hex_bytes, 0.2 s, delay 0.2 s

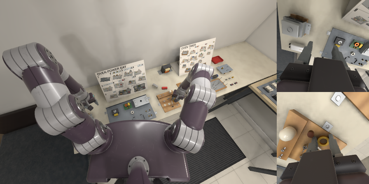R 348 883 410, 0 100 0, 92 0 -40, 35. L -333 698 275, 0 100 1, 88 0 48, 59. Base. Camera 905, 0 87 48, 100 0 0

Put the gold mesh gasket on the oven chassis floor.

8057F6772800800800FFF8008008008008008005FE800800800
